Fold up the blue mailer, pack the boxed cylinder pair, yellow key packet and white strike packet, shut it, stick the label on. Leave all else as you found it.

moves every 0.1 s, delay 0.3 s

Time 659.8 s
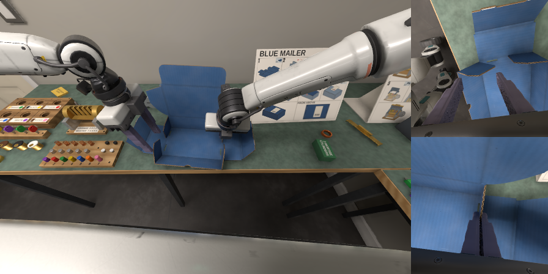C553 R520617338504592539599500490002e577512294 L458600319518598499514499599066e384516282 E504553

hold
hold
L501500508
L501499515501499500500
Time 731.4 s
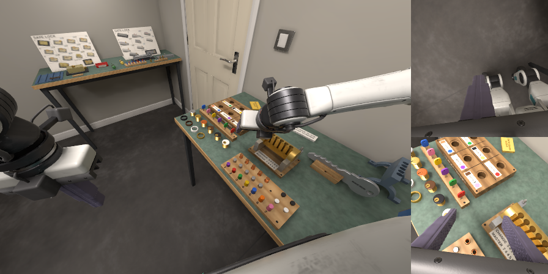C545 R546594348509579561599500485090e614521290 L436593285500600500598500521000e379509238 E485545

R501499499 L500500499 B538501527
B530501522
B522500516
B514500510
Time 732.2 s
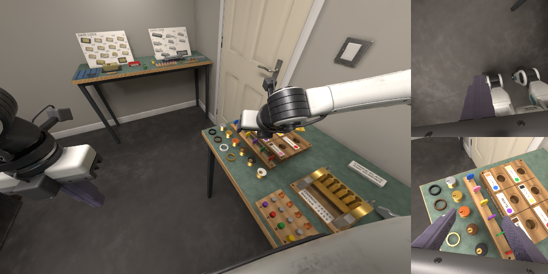C545 R547594348509579561599500485090e613521295 L436594285500600500598500521000e378509239 E485545

hold
hold
hold
R519501511500500500490
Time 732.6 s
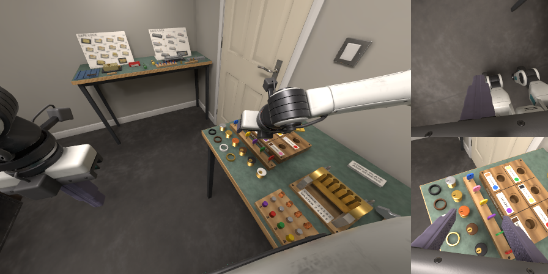C545 R547594348509579561599500485090e612522295 L436593285500600500598500521000e378509240 E485545

R537502523500501500500
R545503527e531523471
R544502527e525523473
R544502527500501500500e518517477
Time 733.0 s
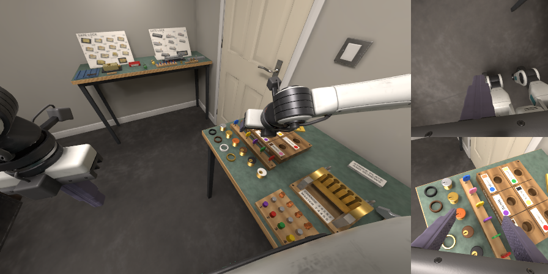C545 R553594351509579561599500485090e616523293 L436594285500600500598500521000e378509240 E485545

R544502527
R544502527
R544503526501501499500
R543503526
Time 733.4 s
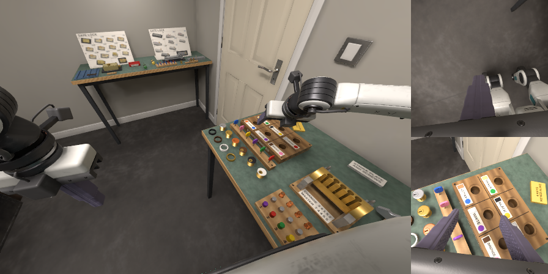C545 R570595362510579560599500484080e626532281 L436593285500600500598500521000e378509240 E485545

R543502527500501500500
R544501527500501500500
R544502527
R543502527501502499500
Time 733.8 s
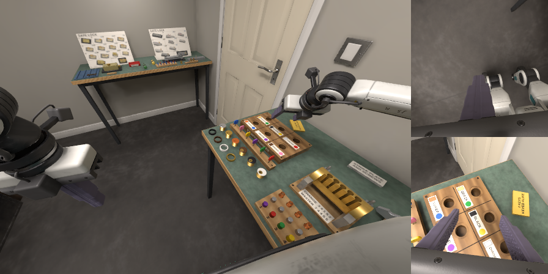C545 R592597375510579560599500483080e630536275 L436593285500600500598500521000e378509240 E485545

R543502527
R543503527e493494512
R542506525500501500500
R535516522
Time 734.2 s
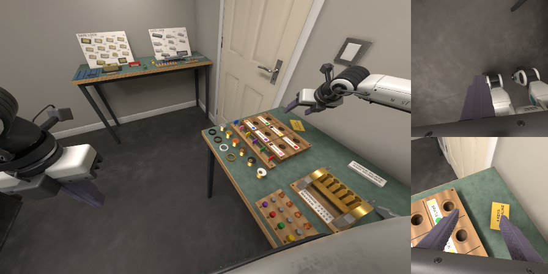C545 R611598386512579560598500481080e630537275 L436593285500600500598500521000e378509240 E485545

R527531517
R515542510501501499500
R504546503
R499530499500501500500
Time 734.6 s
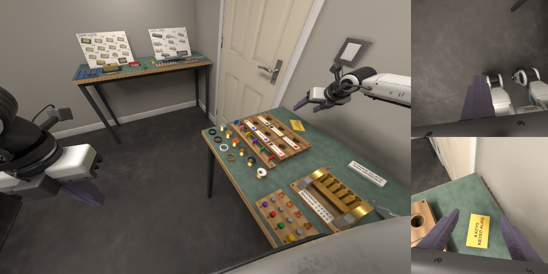C545 R628603396512579560598500480080e627535281 L436593285500600500598500521000e378509240 E485545

R499511499
hold
hold
hold
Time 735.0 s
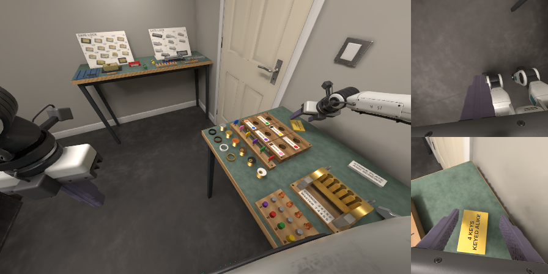C545 R631618398513579560598500479080e623539286 L436593285500600500598500521000e378509239 E485545

hold
hold
R499500500
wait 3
R497504495
R494509492
R496513494
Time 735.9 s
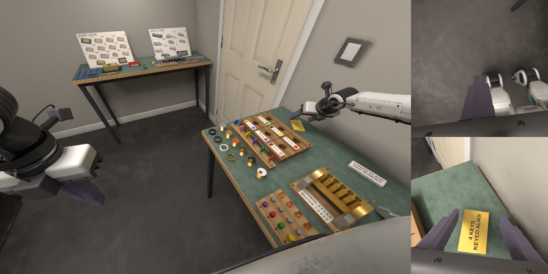C545 R631618398513579560598500479080e623539287 L436593285500600500598500521000e378509240 E485545

R498514498
R499511500
R500507500
hold
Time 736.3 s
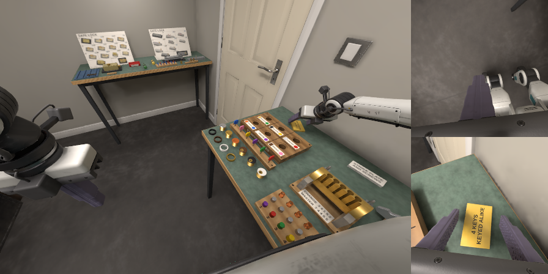C545 R629622396513579560598500479080e624540286 L436593285500600500598500521000e378509240 E485545

hold
R500500500500500500460
R500500500500500500460
R500500500500500500460
hold
R500500500500500500460
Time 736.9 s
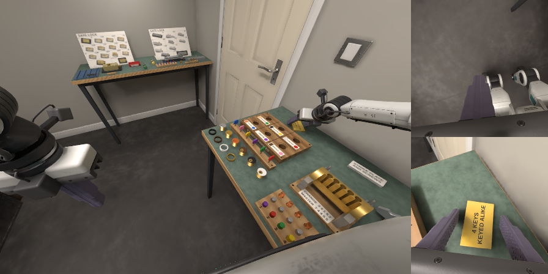C545 R629625396513579560598500479080e623540287 L436593285500600500598500521000e378509240 E485545

R500501500500500500490
R500501500500500500490
R500501500500500500490
hold
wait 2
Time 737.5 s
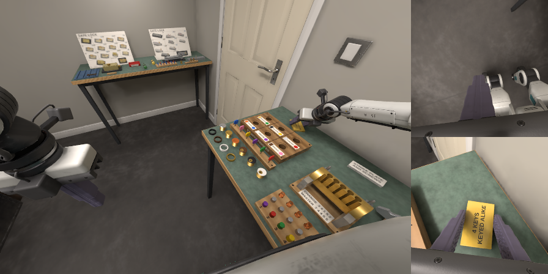C545 R629625396513579560598500479055e623540287 L436593285500600500598500521000e378509240 E485545

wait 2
R500477500 L484500490500492500540
R500453500 L469500479500484500540
R498440499 L463500474500482500540
R494444498 L463500475500482500540e482532454
R481458493 L463500477500481500540
R466471486 L463501476499481501540
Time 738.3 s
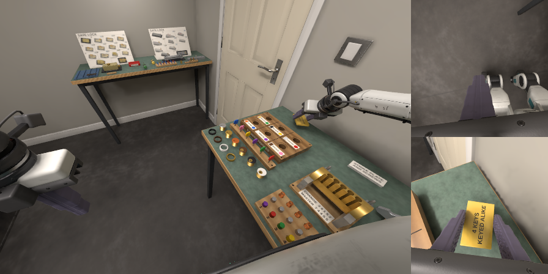C545 R629612395513579560598500479055e625538284 L427593279500600500593500536000e374513231 E485545

R455484481 L463500475499481501532
R451496479 L463500476499482501500
R449501479 L463500476499482501500
R448501479 L462500476499481501500
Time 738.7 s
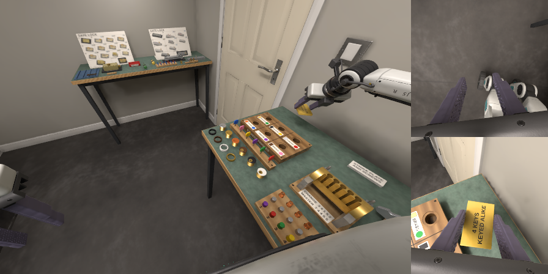C545 R618595391513579560598500479055e628536278 L411593269501600500580499561062e367528210 E485545

R448500478 L462500476500481501500
R449500478e492490511 L462500476500481501500e513521469
R449501479 L462500475499481501500e513509470
R449500479 L462500475499481501500e513502473
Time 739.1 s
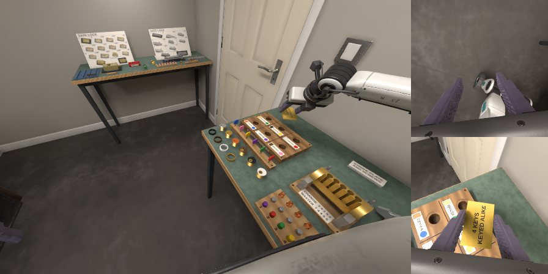C545 R595595382513579560598500479055e628536278 L394593259501600501559499581066e368546193 E485545

R449501478 L462500476499482501500e513498473
R450501476 L462500476499482501500e512493476
R452500473 L462500476499481501500e511488479
R454499469 L463500476499481501500e511485479
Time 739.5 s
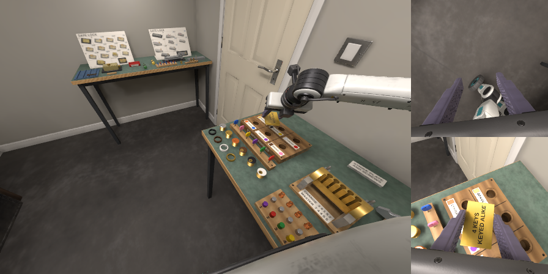C545 R573595372513579560598500479055e624531285 L378594248501600501534499594066e374553179 E485545

R458499465 L463500476500482501500e511481481
R461500461 L463500476500482501500e510481484
R462499460 L463499476500481501500e507483489
R462499460 L463500476500481501500e506484494
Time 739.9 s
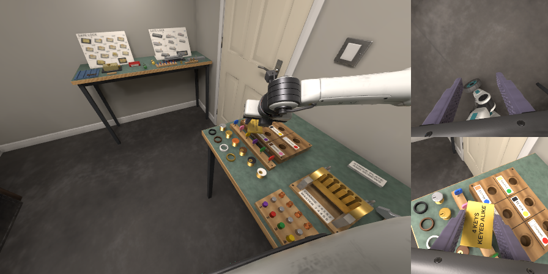C545 R552594360513579560598500479055e614526295 L361594238501600500506500600066e379548169 E485545

R461499460 L463500476500482501500e503488497
R461499460 L463500476500482501500e502492498
R462500460 L463500476500482501500e498495503
R465500463 L466500478499483500500e497499504
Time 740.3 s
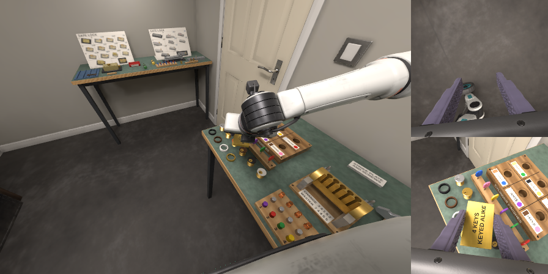C545 R534594343513579560598500479055e600522305 L345594227501600500477500597066e382541164 E485545

R479500477e467499508 L480500486499489500500
R493499493e490502503
L500500500
R501500501
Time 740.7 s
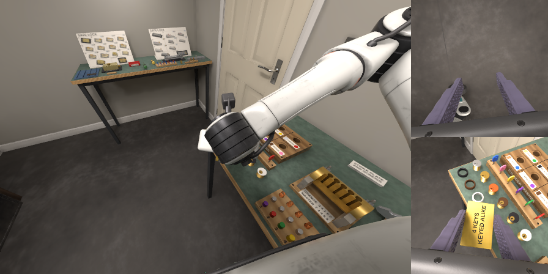C545 R519593326513579560598500479055e578518313 L330593218501600500453500588066e382538165 E485545

B499500499
B495500494
B487500483
L501499500 B477501471
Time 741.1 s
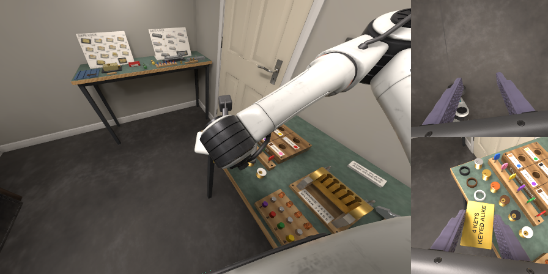C545 R518594326513579560598500479055e575519314 L329594217500600500452501588066e381538165 E485545

L501499500 B467501459
R501499499 L501500500 B459502449
L501500501 B452502440
R501500499 B447503434
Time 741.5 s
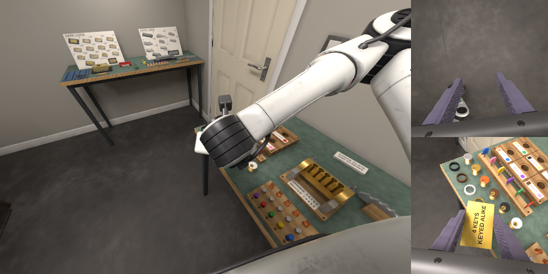C545 R518594326513579560598500479055e573519317 L329594217500600499452501588066e382538165 E485545

B444504429
B441504426
L499500500 B440504424
B441504425
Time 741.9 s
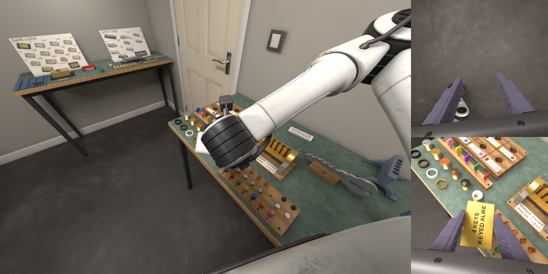C545 R518594326513579560598500479055e572519319 L329594218500600499452501588066e382538165 E485545

B444504428
B448504434
B453503441
B460502449
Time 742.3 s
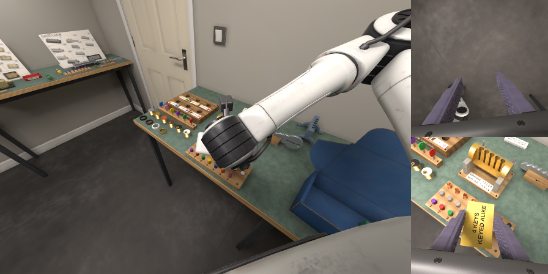C545 R518594326513579560598500479055e572519319 L329594218500600500452501588066e381538165 E485545

L500500500 B468501458
R499500501 L500501500 B477501470
B486500482
L499501499 B495500492
